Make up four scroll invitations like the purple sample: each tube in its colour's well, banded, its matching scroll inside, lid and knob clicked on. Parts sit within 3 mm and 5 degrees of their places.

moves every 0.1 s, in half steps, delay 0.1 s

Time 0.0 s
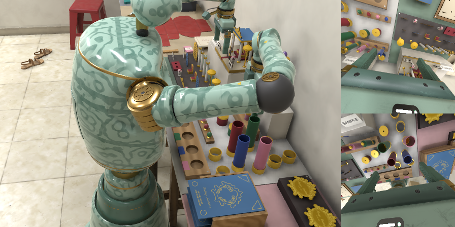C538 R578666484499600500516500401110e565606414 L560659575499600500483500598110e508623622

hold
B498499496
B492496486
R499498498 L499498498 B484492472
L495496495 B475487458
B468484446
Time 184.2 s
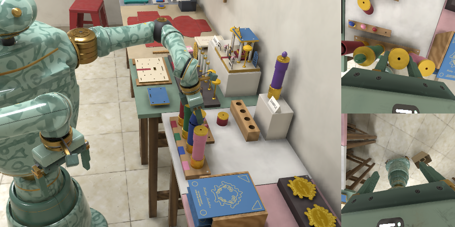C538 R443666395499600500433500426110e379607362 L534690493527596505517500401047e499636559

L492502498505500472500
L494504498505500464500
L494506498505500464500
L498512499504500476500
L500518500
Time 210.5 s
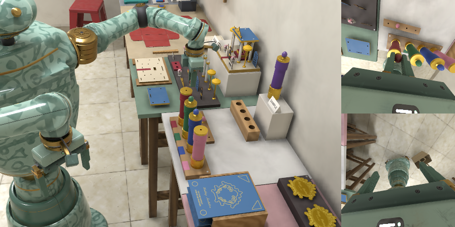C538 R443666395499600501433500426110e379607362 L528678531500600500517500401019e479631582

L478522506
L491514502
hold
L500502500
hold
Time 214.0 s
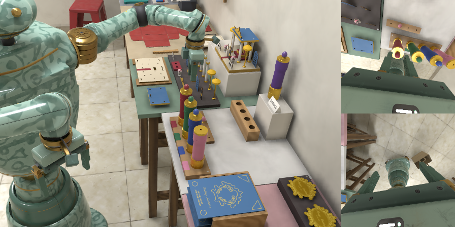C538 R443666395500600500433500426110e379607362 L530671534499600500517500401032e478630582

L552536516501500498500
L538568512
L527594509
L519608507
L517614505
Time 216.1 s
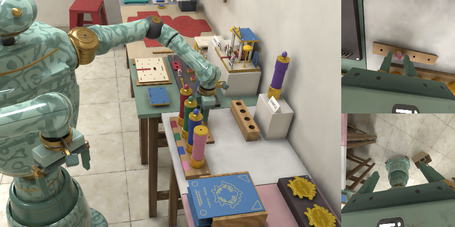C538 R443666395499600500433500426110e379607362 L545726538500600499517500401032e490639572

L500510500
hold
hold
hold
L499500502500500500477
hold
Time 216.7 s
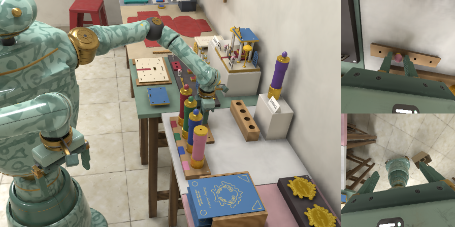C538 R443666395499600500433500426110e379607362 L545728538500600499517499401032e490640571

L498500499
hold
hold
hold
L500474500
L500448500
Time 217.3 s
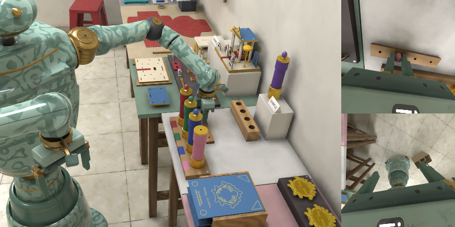C538 R443666395499600500433500426110e379607362 L545728538500600500517500401019e490640571

L499420502
L497406497
L494410478
L491420454
L489426433
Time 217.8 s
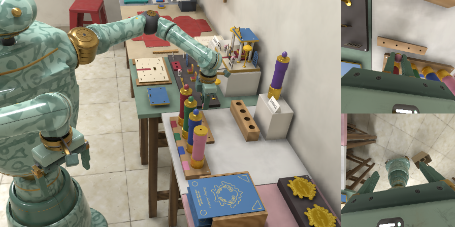C538 R443665395499600500433500426110e379607362 L545707535500600499517499401019e487635575

L486428420
L483428415
L483428415
L483428415e534496459
L483430415e535490453
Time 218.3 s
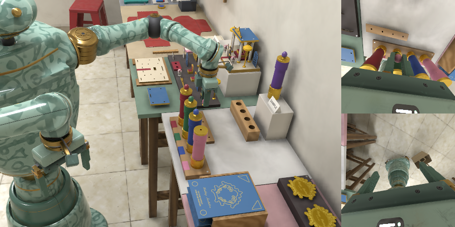C538 R443666395499600500433500426110e379607362 L541688514500600499517499401019e492636569

L483432417
L483442417
L482464410
L482490406
L482506404
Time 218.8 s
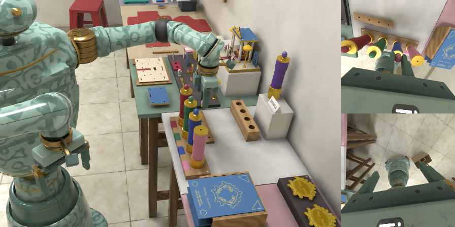C538 R443665395499600500433500426110e379607362 L537675492500600500517500401019e501633555

L482514410
L487522432
L491526456
L495524480
L497516495
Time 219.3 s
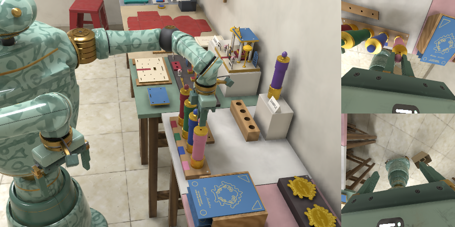C538 R443666395499600500433500426110e379607362 L534680473499600500517500401019e507635540

L500506500
hold
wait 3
L500500500
L502502499
L502506499
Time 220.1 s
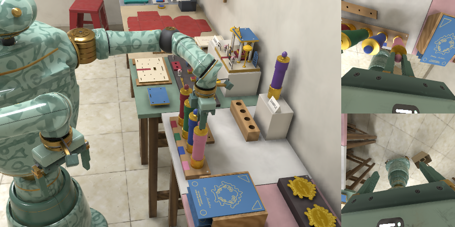C538 R443666395499600500433500426110e379607362 L534682473500600499517500401019e507636539

L502508501
L500516500
L500520500
L498516499
L499512502
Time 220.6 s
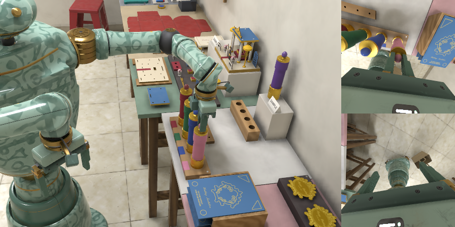C538 R443665395500600500433500426110e379607362 L535684473500600499517499401019e507637539

L499506502502500501500
L499500502
L500498500
hold
hold
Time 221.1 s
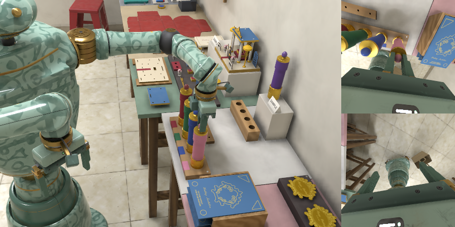C538 R443666395499600500433500426110e379607362 L535684473500600500517500401019e507637539

hold
hold
L498498501500500500513
hold
hold
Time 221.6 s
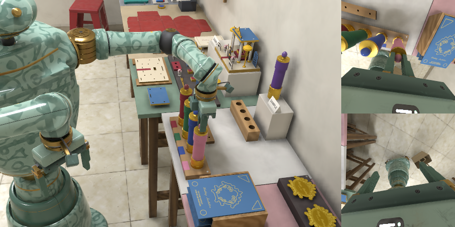C538 R443666395499600500433500426110e379607362 L535684473500600500517500401020e507637539

hold
L500496500
L500478500
L498458501500500500504
L493444504501500496500
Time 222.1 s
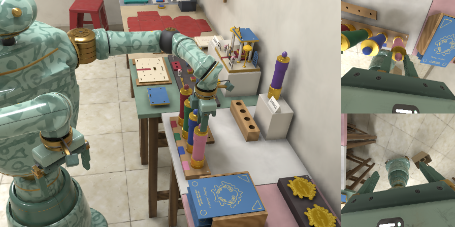C538 R443666395499600500433500426110e379607362 L535681473500600500517500401034e507637539

L488442507501500490512
L485450509503500480500
L482464512505500472513
L479470515507500467500
L477470515505500466509
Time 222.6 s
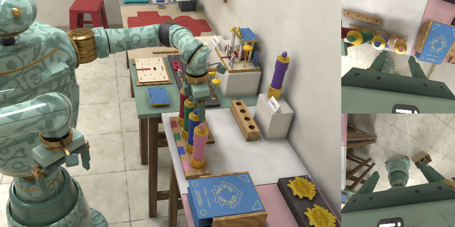C538 R443666395499600501433500426110e379607362 L531669475516599503517500401061e506631541

L477470515504500468500
L480476513505500474500
L488486507504500485500
hold
hold
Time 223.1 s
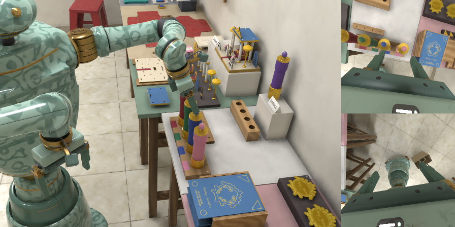C538 R443666395499600500433500426110e379607362 L527664478537593506517500401069e505628545

hold
hold
hold
hold
hold
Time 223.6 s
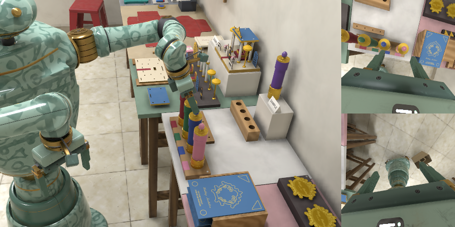C538 R443666395499600500433500426110e379607362 L527664478537593506517500401069e505628545

hold
hold
hold
hold
hold
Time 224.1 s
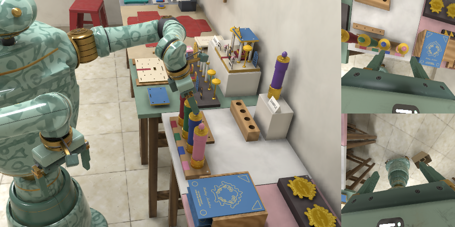C538 R443666395499600500433500426110e379607362 L527664478537593506517500401069e505628545

done
